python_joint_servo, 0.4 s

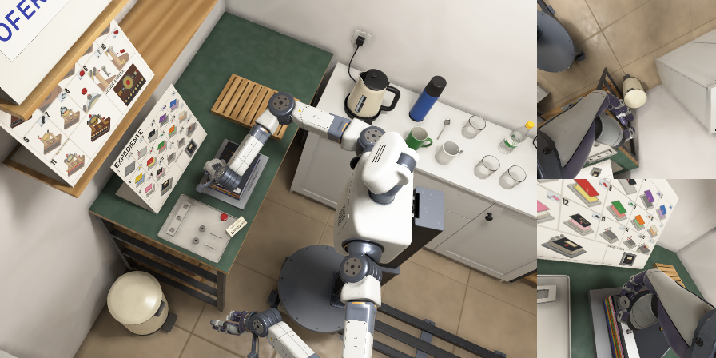R joints 81 23 -103 87 49 -95 122, 603 -149 89, 1 -5 -100, 61 -79 4, 26, tips 16 27 124, 24 68 125, 6 68 125, -10 43 56, -22 42 51. L joints 48 95 -74 131 46 -43 -125, 463 403 160, 95 -3 -31, 31 1 95, 10, tips 15 -34 124, 24 -59 125, 7 -60 125, -10 -40 66, -21 -39 59. Torso joints 778. Camera 398 645 1703, -1 -46 -89, -98 -17 10
right.servo_j([1.410, 0.400, -1.793, 1.526, 0.848, -1.663, 2.136])
right.gripper.move(0.026)
right.move_thumb(0.016, 0.027, 0.124)
right.move_index(0.024, 0.068, 0.125)
right.move_middle(0.006, 0.068, 0.125)
right.move_ring(-0.010, 0.043, 0.056)
right.move_little(-0.022, 0.042, 0.051)
left.servo_j([0.840, 1.657, -1.284, 2.278, 0.801, -0.751, -2.179])
left.gripper.move(0.010)
left.move_thumb(0.015, -0.034, 0.124)
left.move_index(0.024, -0.059, 0.125)
left.move_middle(0.007, -0.060, 0.125)
left.move_ring(-0.010, -0.040, 0.066)
left.move_little(-0.021, -0.039, 0.059)
torso.move(0.778)

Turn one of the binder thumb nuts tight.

right.servo_j([1.483, 0.679, -1.901, 1.767, 0.686, -1.020, 1.442])
right.gripper.move(0.030)
right.move_thumb(0.015, 0.024, 0.124)
right.move_index(0.024, 0.069, 0.125)
right.move_middle(0.007, 0.070, 0.125)
right.move_ring(-0.010, 0.041, 0.060)
right.move_little(-0.022, 0.039, 0.058)
left.servo_j([0.842, 1.658, -1.281, 2.280, 0.805, -0.755, -2.181])
left.move_middle(0.006, -0.060, 0.125)
left.move_ring(-0.010, -0.040, 0.065)
torso.move(0.777)
